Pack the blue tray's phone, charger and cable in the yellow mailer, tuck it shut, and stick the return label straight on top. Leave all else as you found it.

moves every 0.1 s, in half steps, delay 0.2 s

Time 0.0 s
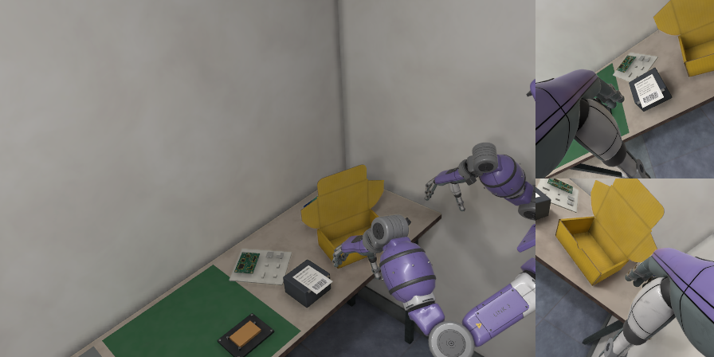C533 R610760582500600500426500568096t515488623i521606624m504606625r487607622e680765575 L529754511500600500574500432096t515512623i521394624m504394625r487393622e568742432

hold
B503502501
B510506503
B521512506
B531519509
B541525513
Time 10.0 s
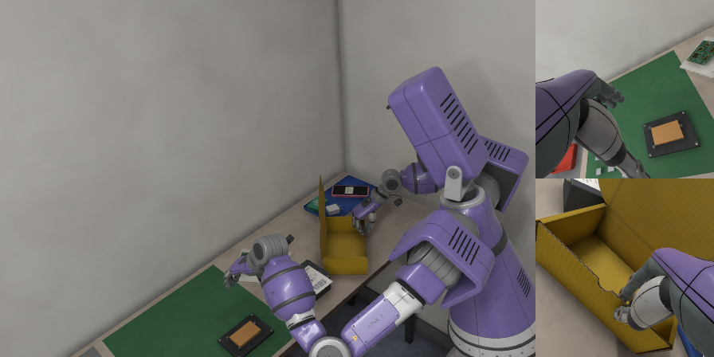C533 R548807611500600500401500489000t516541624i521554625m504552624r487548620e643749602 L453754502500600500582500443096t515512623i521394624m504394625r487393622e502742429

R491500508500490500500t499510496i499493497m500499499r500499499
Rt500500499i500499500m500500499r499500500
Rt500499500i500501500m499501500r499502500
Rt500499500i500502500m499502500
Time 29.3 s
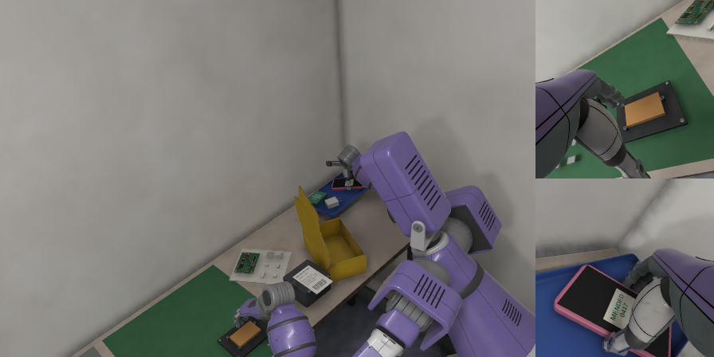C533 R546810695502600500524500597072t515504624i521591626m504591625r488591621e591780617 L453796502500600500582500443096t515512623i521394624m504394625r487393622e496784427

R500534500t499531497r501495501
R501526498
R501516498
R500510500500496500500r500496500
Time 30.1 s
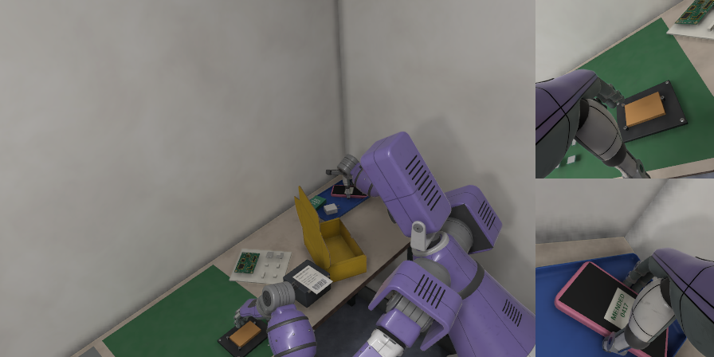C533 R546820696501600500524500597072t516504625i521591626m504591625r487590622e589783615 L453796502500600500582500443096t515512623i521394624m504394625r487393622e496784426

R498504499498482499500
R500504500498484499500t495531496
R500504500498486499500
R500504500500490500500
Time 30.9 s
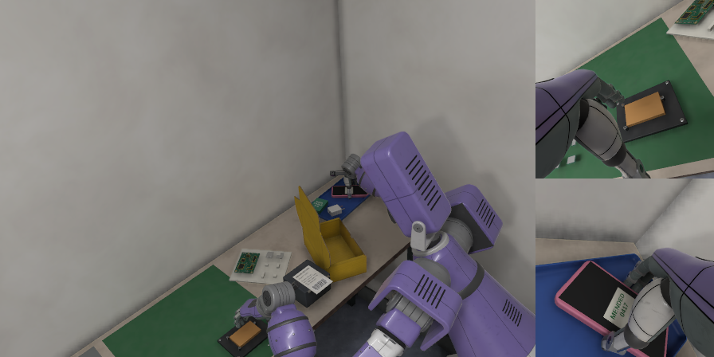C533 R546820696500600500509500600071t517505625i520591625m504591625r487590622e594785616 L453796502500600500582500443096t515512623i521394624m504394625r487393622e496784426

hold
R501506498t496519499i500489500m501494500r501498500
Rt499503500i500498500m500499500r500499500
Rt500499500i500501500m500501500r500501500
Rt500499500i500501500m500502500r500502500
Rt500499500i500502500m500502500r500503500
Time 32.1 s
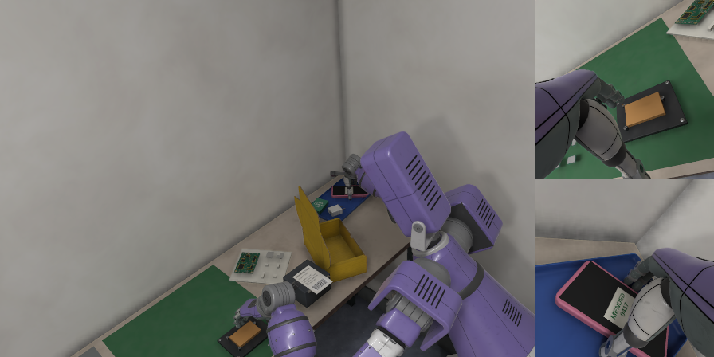C533 R546820696500600501508499600091t516494624i520601625m504599625r487600622e594786616 L453796502500600500582500443096t515512623i521394624m504394625r487393622e496784426

hold
Rt500502501m500500501r500501500
Rm500498501
Rm500497501
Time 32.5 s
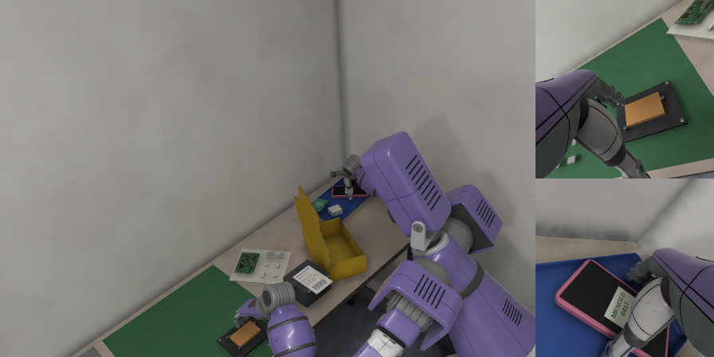C533 R546820696501600501508499600096t515486622i521606624m504614624r487607621e594786616 L453796502500600500582500443096t515512623i521394624m504394625r487393622e496784427

Rm500495501
Rm500494501
R500498500m499493501
R500492500m499493502
R501482498499502502500m499494501
R506474500499506502500m500498500
R516472500500512500500
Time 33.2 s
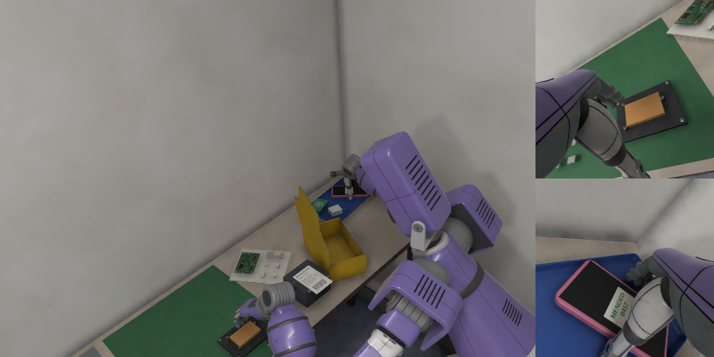C533 R546820696501600500508500600096t515488623i521606624m504607625r487607622e594785616 L453796502500600500582500443096t515512623i521394624m504394625r487393622e496784427

R525476498500518500500m500502500
R538482496500528500500
R546490496500534500500
R551492497500538500500
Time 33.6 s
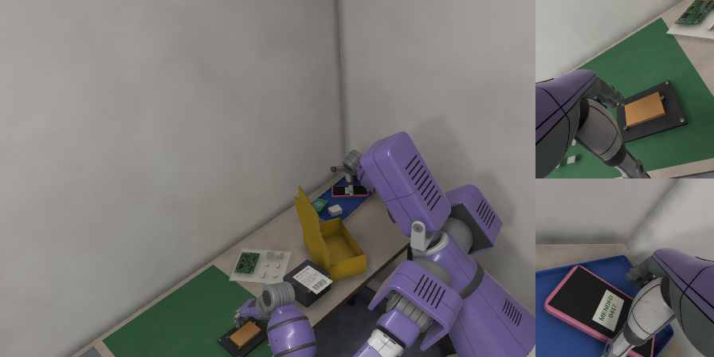C533 R549815696500600500516500599096t515488623i521606624m504605625r487607622e595784616 L453796502500600500582500443096t515512623i521394624m504394625r487393622e496784427

R549496495500538500500
R545496497500536500500
R537498498498528499500
R525498498498520499500
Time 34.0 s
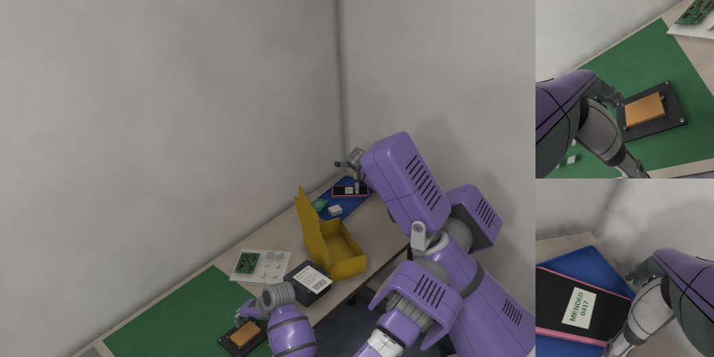C533 R557813695500600500537500593096t515488623i521606624m504607626r487607622e597785617 L453796502500600500582500443096t515512623i521394624m504394625r487393622e496784427

R517498499500512500500
hold
hold
hold
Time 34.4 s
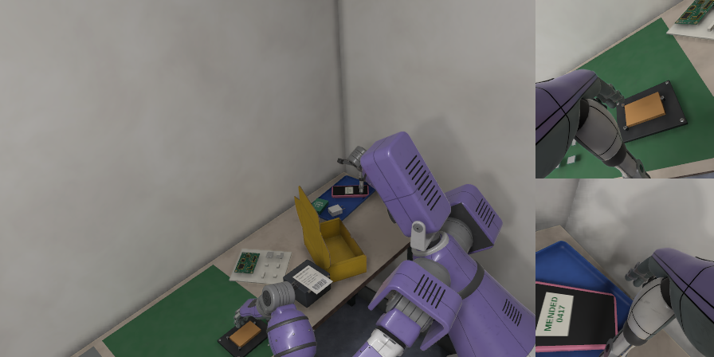C533 R564812694500600500554500584096t515488623i521606624m504607626r487607622e598785617 L453796502500600500582500443096t515512623i521394624m504394625r487393622e496784426

R500506500
R500512500
R500522500
R500526500
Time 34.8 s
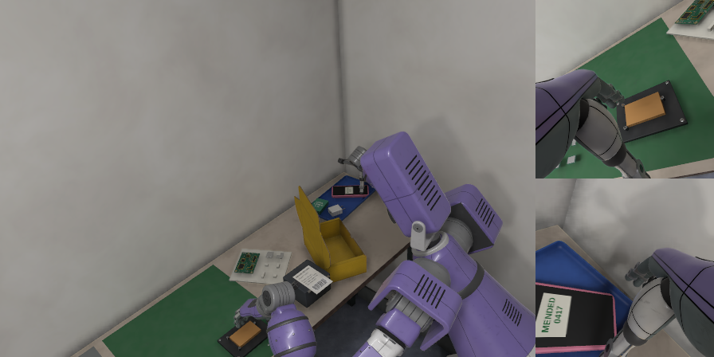C533 R565813694500600500554500584096t515488623i521606624m504607626r487607622e598785617 L453796502500600500582500443096t515512623i521394624m504394625r487393622e496784427

R500530500
R502526501500498500500
R500518500
R500510500
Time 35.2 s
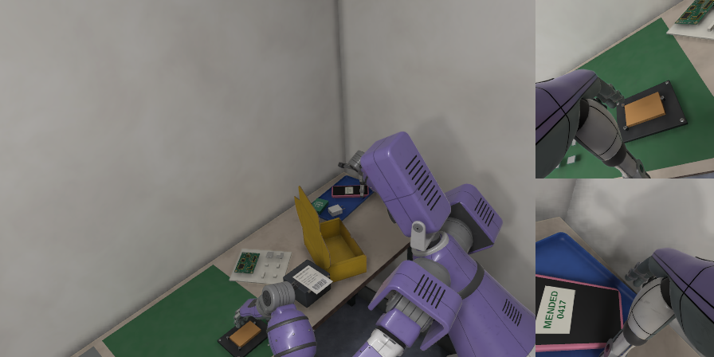C533 R565818694500600500554500584096t515488623i521606624m504607626r487607622e598787616 L453796502500600500582500443096t515512623i521394624m504394625r487393622e496784427

R500506500
hold
hold
Rt500507502i500497501m500497500r500497500
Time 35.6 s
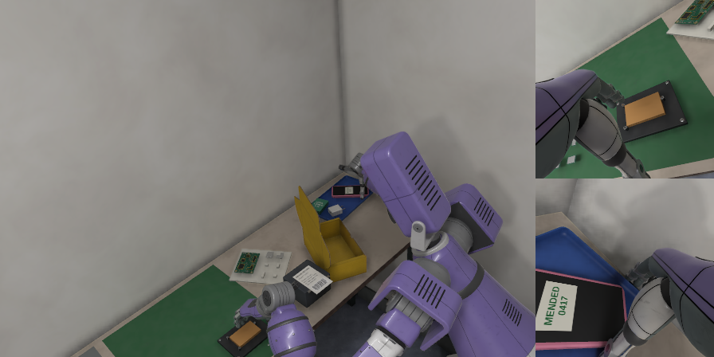C533 R565820694500600500553500585096t515488623i521606624m504607626r487607622e599788616 L453796502500600500582500443096t515512623i521394624m504394625r487393622e496784427

Rt500509502i500495502m500495500r500495500
Rt500509501
Ri500495500m500496499r500496500
Rt500499500i500502499m500496499r500496500
Rt500499501m500495500r500496500
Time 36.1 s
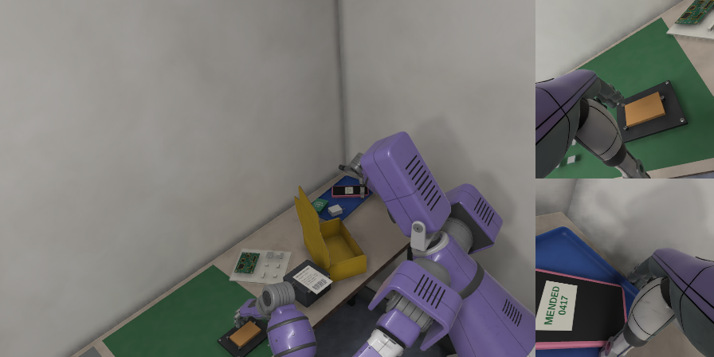C533 R565820694500600500553500585094t515494624i521602625m504602626r487602622e599788616 L453796502500600500582500443096t515512623i521394624m504394625r487393622e496784426

Rm500494500r500496500
Rm500494500r500496500
Rt501500500m500495500r500496500
Rt500508502i500498501m500498501r500498500
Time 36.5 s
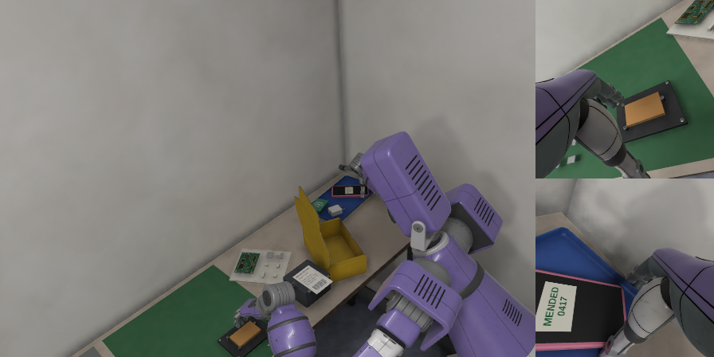C533 R565820695500600500553500585093t515491624i521601626m504597625r487598622e599788616 L453796502500600500582500443096t515512623i521394624m504394625r487393622e496784427

Rt501528504i499488503m500493501
Rt502546501i499478503m501488499
Rt503550499i499474503m501484499
hold
Ri499474503m500483499
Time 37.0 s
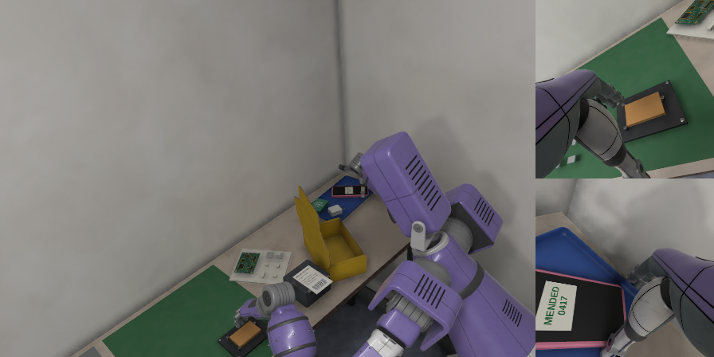C533 R565820694500600500553500585086t514497625i521600626m504595625r487595622e599788616 L453796502500600500582500443096t515512623i521394624m504394625r487393622e496784426

Rt504546498
hold
hold
R500502503
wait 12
Rt502523502i500487503m500491500
Rt500501500i500499500m500499500
Rt500499500i500501500m500501500r500501500
Rt500499500i500501500m500502500r500502500
Rm500503500r500503500
Rt501500500i500501500m500503500r500504500
Rm500504500r500504500
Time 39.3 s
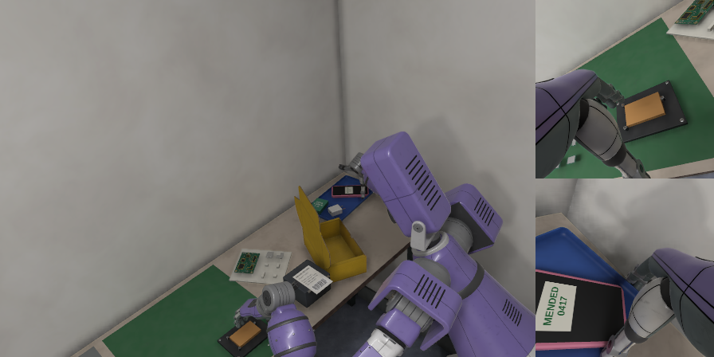C533 R565820695500600500553500585091t513493624i521601626m504597626r487595622e599787616 L453796502500600500582500443096t515512623i521394624m504394625r487393622e496784427

hold
hold
hold
hold
hold
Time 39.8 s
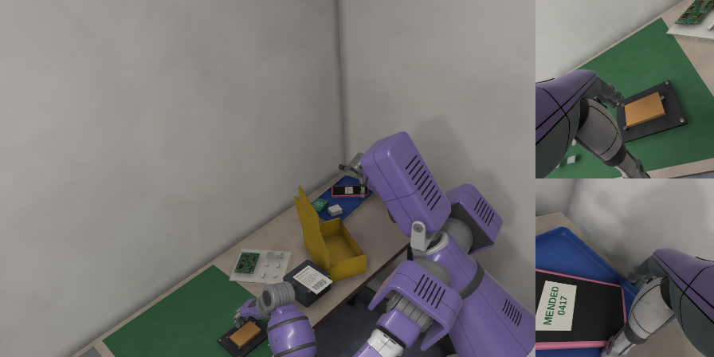C533 R565820695500600500553500585094t514493624i521602625m504601626r487600622e599787616 L453796502500600500582500443096t515512623i521394624m504394625r487393622e496784427

hold
Ri499500500
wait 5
Ri501500500
hold
hold
hold
Rt501501500
Rt501502500
Rt501503500
Rt501504501
Rt501505501
Rt501505501
hold
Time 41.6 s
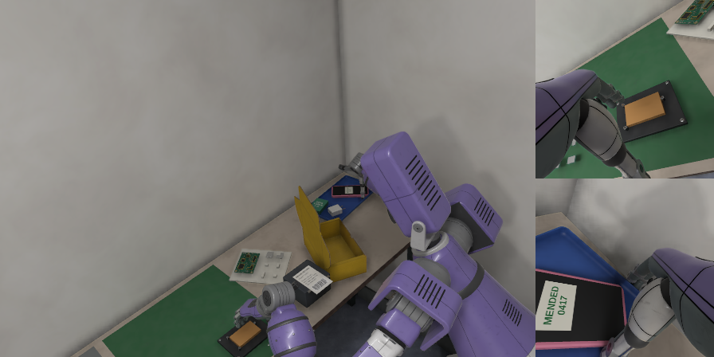C533 R565820695500600500553500585093t514494624i521602625m504601626r487600622e599787616 L453796502500600500582500443096t515512623i521394624m504394625r487393622e496784427

hold
Rt501503501
hold
Rt501503500
Rt501502500
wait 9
Rt500503500
hold
hold
hold
Ri499500500
hold
hold
Rt501502501
hold
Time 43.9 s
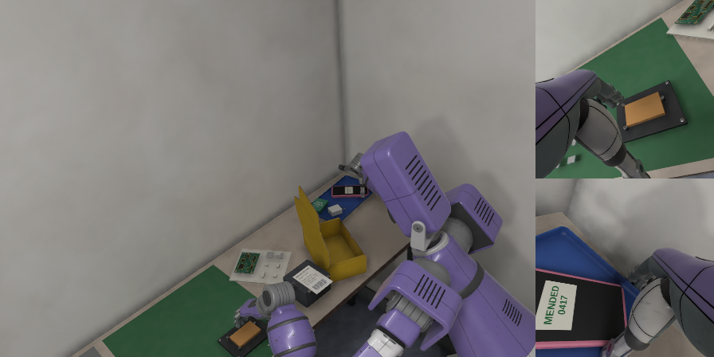C533 R565820695500600500553500585092t514495624i520603625m504601626r487600622e599788616 L453796502500600500582500443096t515512623i521394624m504394625r487393622e496784427

Ri501499500
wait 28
Rt501502500
hold
hold
hold
hold
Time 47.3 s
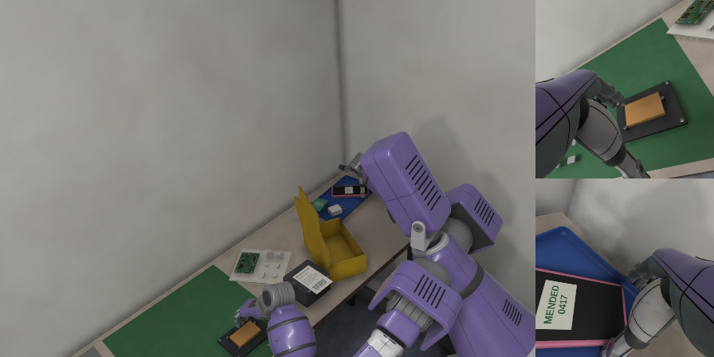C533 R565820695500600500553500585091t514495624i520602625m504601626r487600622e599787616 L453796502500600500582500443096t515512623i521394624m504394625r487393622e496784427

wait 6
Ri499500500
Ri499499500
hold
Ri500500501
hold
hold
R500502500
Rt501504502i501495501m500497500r500497500
Rt501502501i501494500m500496500r500496500
Rt501501500i500499500m500496500r500496500
Rt501499500i500501500m500496500r500496500
Rm500495500r500496500
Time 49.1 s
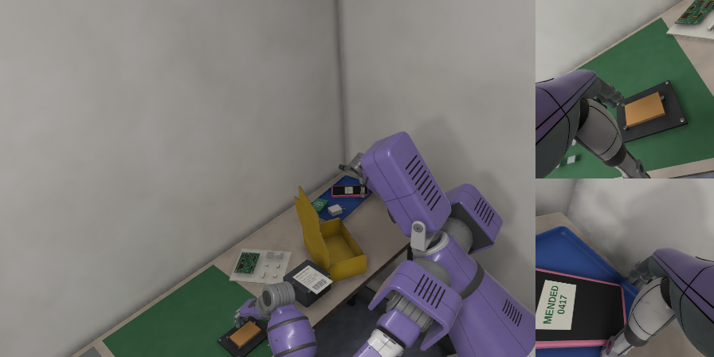C533 R565820695500600500553500585089t514495625i521600625m504598626r487597622e599787616 L453796502500600500582500443096t515512623i521394624m504394625r487393622e496784427

Rm500500499r500496500
Rt501515502i500491502m501498500r500499500
Rt502534500i500481502m501493500
Rt503550495i499472502m501486500r500494500
Rt503550494i499472501m500486499r500493500
Rm500485499r500492500
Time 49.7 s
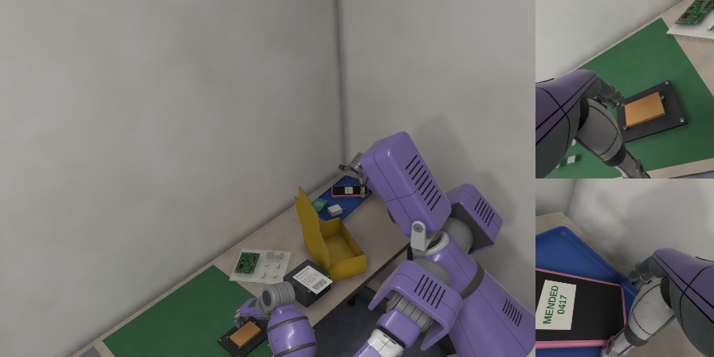C533 R565820694500600500553501585086t514497625i521599626m504596625r487594622e599787616 L453796502500600500582500443096t515512623i521394624m504394625r487393622e496784427

Ri500472501
Rr501492500
Rt504548494
hold
Rt502532499i500482502m500491500r500496500
Rt500508501i500496501m500498500r500499500
Rt500499500i500501500m500501500r500501500
Rt500499500i500502500m500502500r500502500
Rt500499500i500502500m500502500r500502500
Rt500499500i500502500m500503500r500503500
Rt501496499i500504499m500507500r500508500
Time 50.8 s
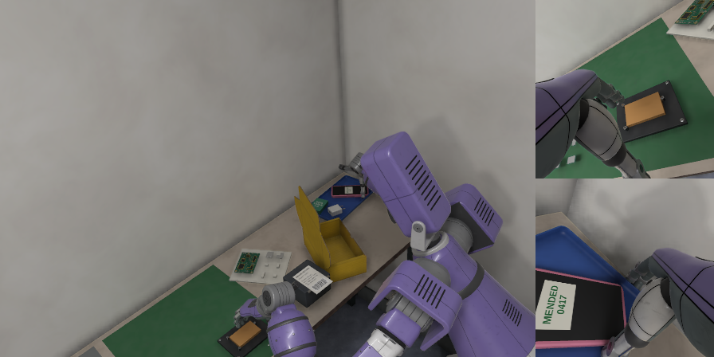C533 R565820695500600500553501585089t513496624i521601625m504597625r487594621e599787616 L453796502500600500582500443096t515512623i521394624m504394625r487393622e496784427

Rt502494499r500508500
Rt502493498r500507500
Rt502494498i500499500
hold
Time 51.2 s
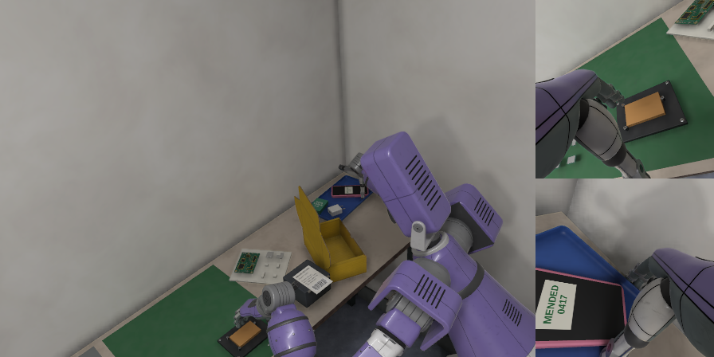C533 R565820695500600500553500585096t514491624i521605624m504604625r487602622e599787616 L453796502500600500582500443096t515512623i521394624m504394625r487393622e496784427

Rt501498499
Rt500501501
Rt499502501i500503499
hold
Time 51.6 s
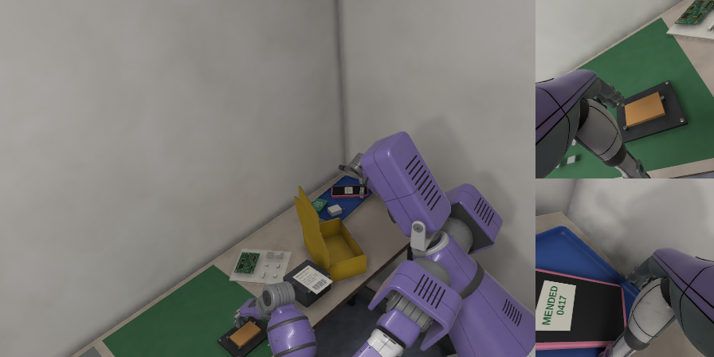C533 R565820695500600500553500585096t516487622i521602625m504604625r487604622e599788616 L453796502500600500582500443096t515512623i521394624m504394625r487393622e496784427

Ri500504499
Rt500501501
hold
Ri500499500
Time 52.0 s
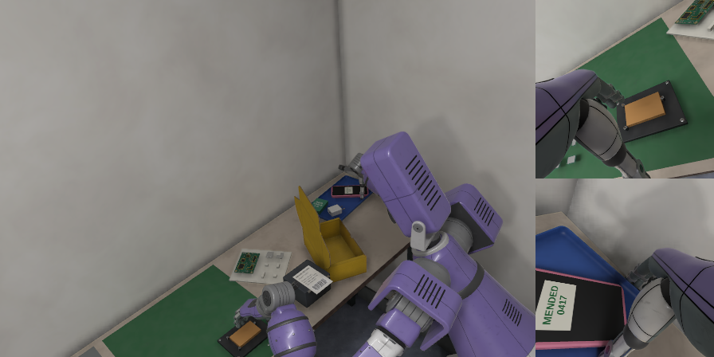C533 R565820695500600500553500585096t515489623i521604625m504604625r487604622e599788615 L453796502500600500582500443096t515512623i521394624m504394625r487393622e496784426

Rt500501500i500499500
Rt500501500
hold
Rt500501500
hold
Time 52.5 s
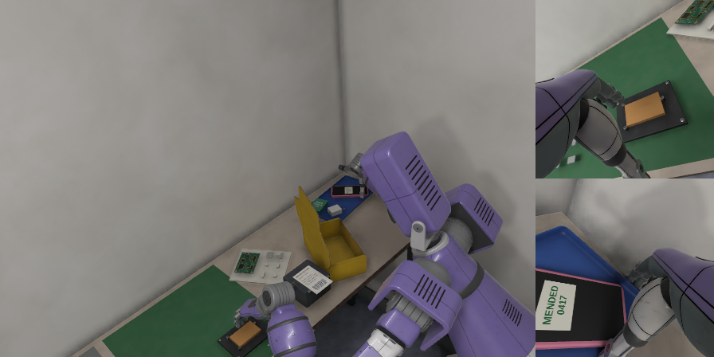C533 R565820695500600500553500585096t515489623i521604624m504604625r487604622e598788616 L453796502500600500582500443096t515512623i521394624m504394625r487393622e496784427

hold
R500496500t500501500
R500492500t500502500
R497484500
R494478500500498500500t500504502i500495501m500497500r500497500
R485476502500490500500t500503501m500495500r500495500
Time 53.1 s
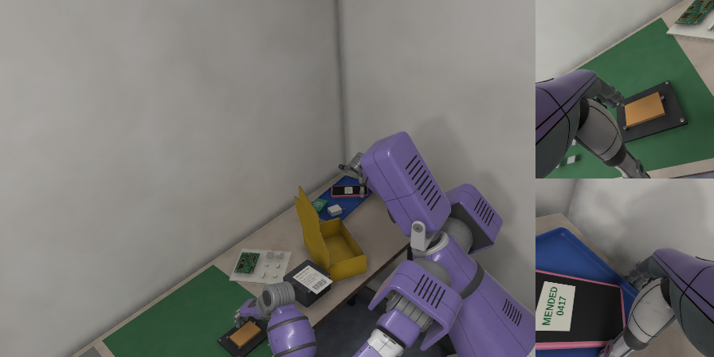C533 R565819695500600500553500585096t515491623i521604624m504604625r487604622e598787616 L453796502500600500582500443096t515512623i521394624m504394625r487393622e496784427

R473478503500484500500r500496500
R458486503500478500500e488486505
R445494505500470500500
R439496505500466500500
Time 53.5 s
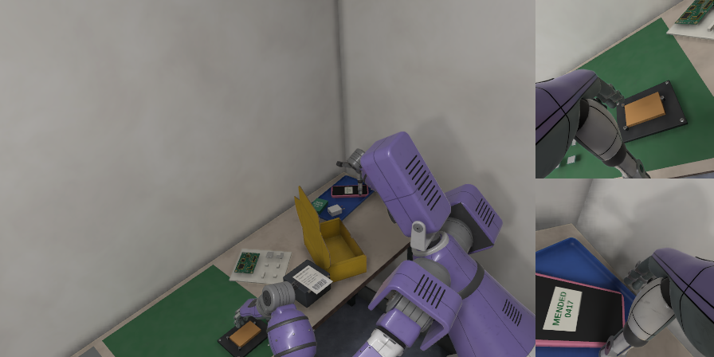C533 R561815695500600500547500588090t516495624i521599625m504600625r487600622e597785616 L453796502500600500582500443096t515512623i521394624m504394625r487393622e496784427

R437498505500464500500
R442498505500468500500
R451498505500474500500
R465500504502480501500
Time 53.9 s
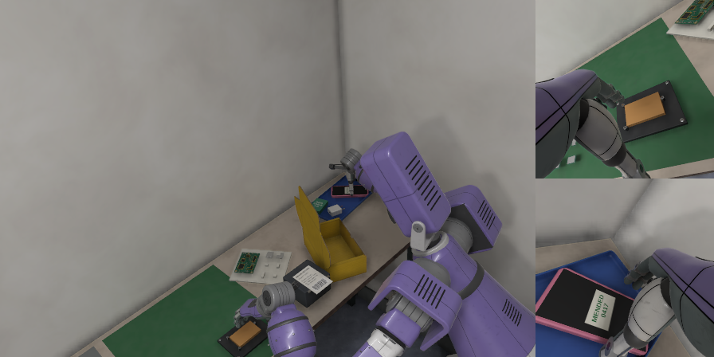C533 R549814696500600500525500597090t515495624i521599625m504600625r487600622e593783617 L453796502500600500582500443096t515512623i521394624m504394625r487393622e496784427

R477500501502486501500
R489500501
hold
hold
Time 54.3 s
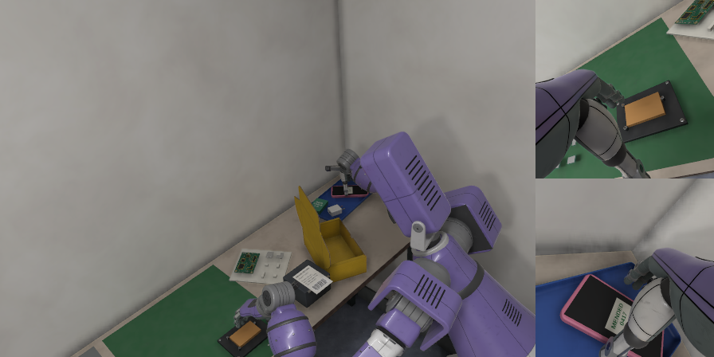C533 R542814696500600500512500599090t515495624i521599625m504600625r487600622e589781616 L453796502500600500582500443096t515512623i521394624m504394625r487393622e496784427

hold
R500504500m500499500r500499500
R500510500
R500518500
R500522500
R500524500
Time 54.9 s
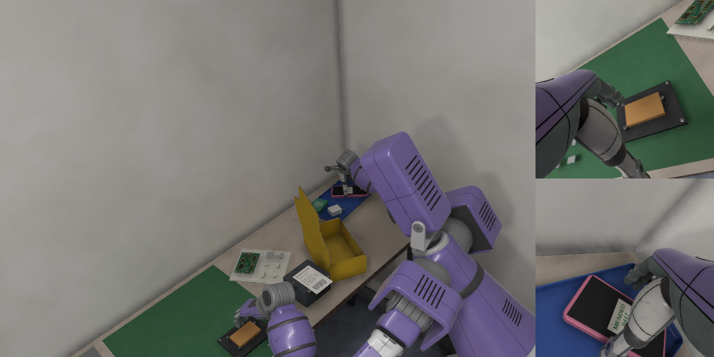C533 R542815696500600500512500599090t515495624i521599625m504599625r487599622e588781616 L453796502500600500582500443096t515512623i521394624m504394625r487393622e496784427

R500522500
R500516500
R500508500
R500506500
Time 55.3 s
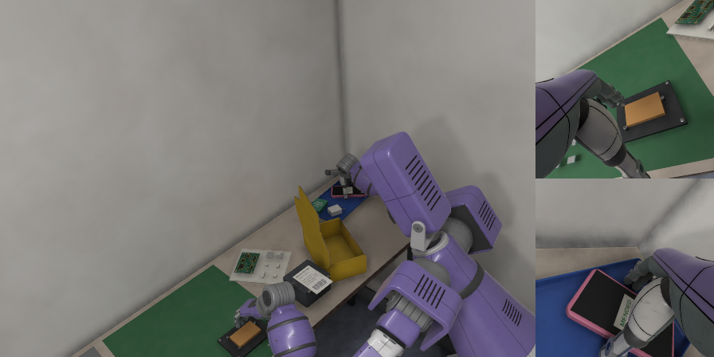C533 R542819696500600500512500599090t515495624i521599625m504599625r487599622e588783616 L453796502500600500582500443096t515512623i521394624m504394625r487393622e496784427

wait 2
Rt500504500i500497500m500496501r500497500
Rt500509500i500492500m500491501r500492500
Rt500513500i500488500m500487500r500488500
Rt500502500i501500500m500499500r500495500
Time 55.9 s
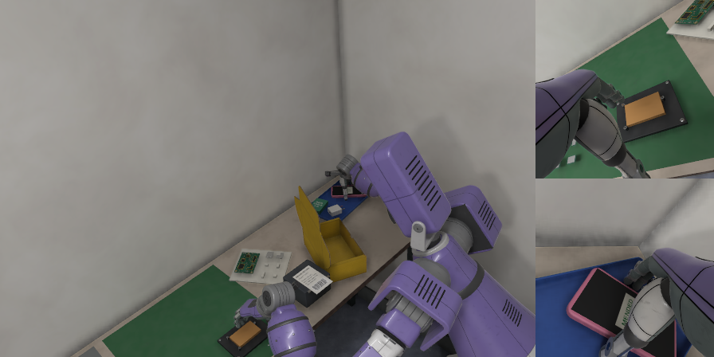C533 R542820697500600501512499599089t515495624i521598625m504598625r487599622e589783615 L453796502500600500582500443096t515512623i521394624m504394625r487393622e496784427

Rt500519500i500491501m500495500r500496500
Rt501536496i500481500m500492500r500495500
Rt503549490i499473498m500487499r500493500
Rt503547491m500487499r500492500
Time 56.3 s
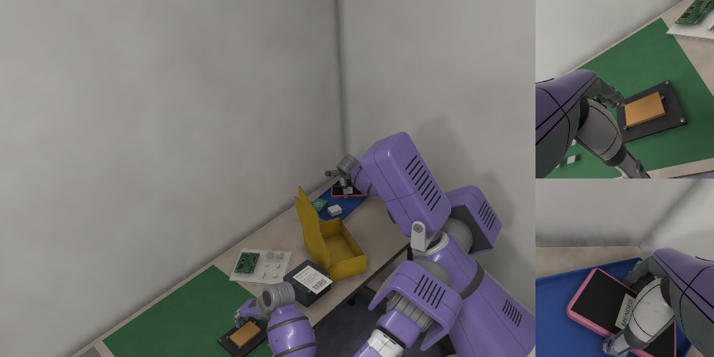C533 R542820697500600501512499599074t515503624i521591626m504592625r487591621e588783615 L453796502500600500582500443096t515512623i521394624m504394625r487393622e496784427

Rt503548489i499472497m501485498
Rm501485499r501492500
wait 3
R500508500
R501510498501502498500
R500512497504502498500t503546490i499473498
R500512497507500498500
R500514497510500498500t503541492i499476498m500487499r500493500
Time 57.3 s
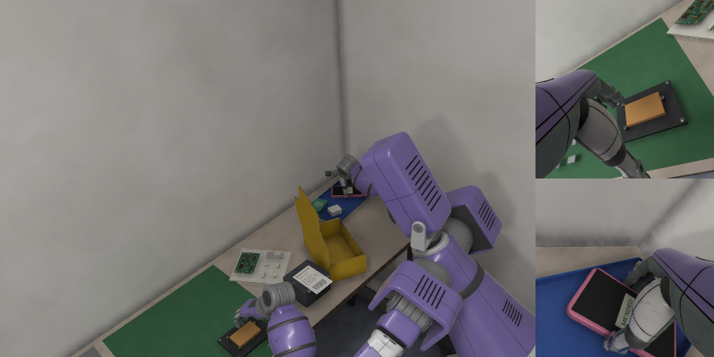C533 R542820697500600501512499599071t515505625i521590626m504591625r488591621e589783615 L453796502500600500582500443096t515512623i521394624m504394625r487393622e496784427

R500514497513500498500t502533495i500481499m500490499r500494500
R500514497514500496500t501527497i500484499m500491499r500495500
R500514497518502495500t502526498i500486500m500492499
R498514496520502496500t501525498
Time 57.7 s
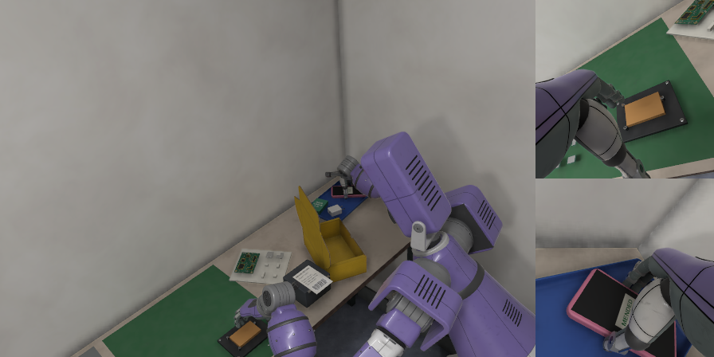C533 R542819696500600504512496599071t515505624i521590626m504591626r487591621e590785615 L453796502500600500582500443096t515512623i521394624m504394625r487393622e496784427

R498514496520500496500t502526498
R500516497517500496500t503532497i499482499m500490499r500495500
R501518498512500495500t504540493i499477498m500487498r500494500
R500520500510502495500t504545491i499474498m500485498r500493500
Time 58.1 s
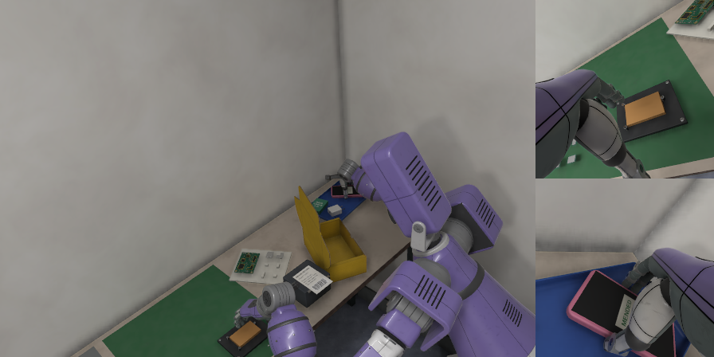C533 R542819696500599512512488599072t515505624i522591626m504591625r488589621e592787614 L453796501500600500582500443096t515512623i521394624m504394625r487393622e496784427

Rt505546491i499474498
Rt504545491i499475498m500486498r500493500
Rt504542493i499476499m500487499
Rt503538494i499479499m500489499r500495500
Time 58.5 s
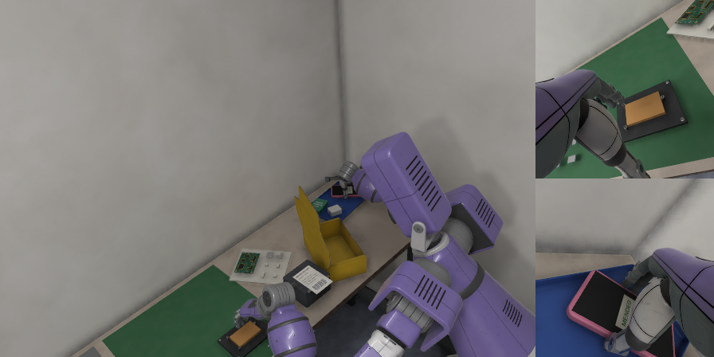C533 R541818696501599515512485598071t514505624i521590626m504591625r487586621e593788614 L453795501500600500582500443096t515512623i521394624m504394625r487393622e496784426

Rt502527498i499485500m500492500r500496500
Rt501509500i500495500m500497500r500499500
Rt500499500i500501500m500501500r500501500
Rt500499500i500501500m500501500r500502500
Rt500498500i500502500m500502500r500503500
Rt500497500i500503500m500503500r500503500
Rt500493500i500506500m500506500r500507500
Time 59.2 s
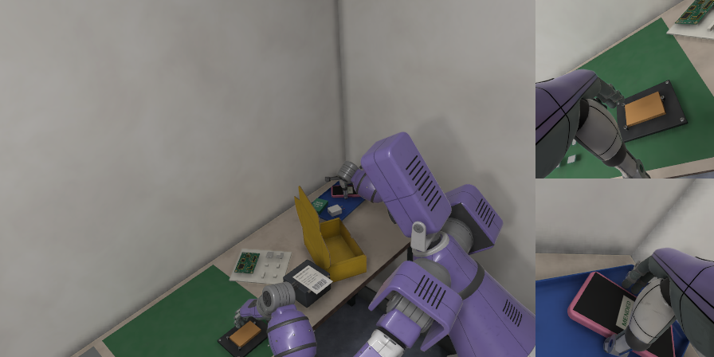C533 R542818696501599516512484598073t514504624i521591626m504592625r487587621e593788614 L453795501500600500582500443096t515512623i521394624m504394625r487393622e496784427

Rt501488500i500508500m500507500r500509500
R501522498t501488500i500505500m500504500
Rt501488499i499500500m501500500
Rt501488498i500497500
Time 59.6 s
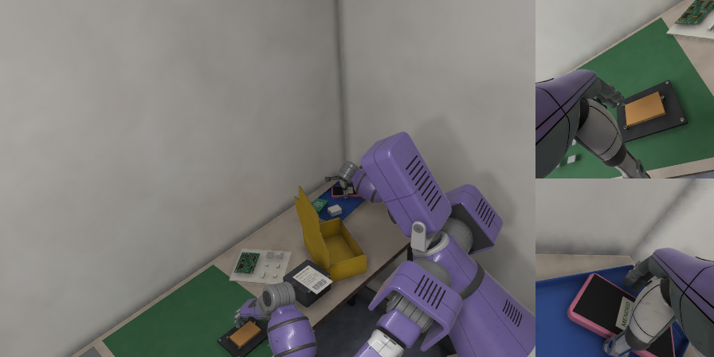C533 R542818696501599516512484598081t514502624i521598626m504598626r487594622e593788614 L453795502500600500582500443096t515512623i521394624m504394625r487393622e496784427

hold
Rm500499500
hold
hold
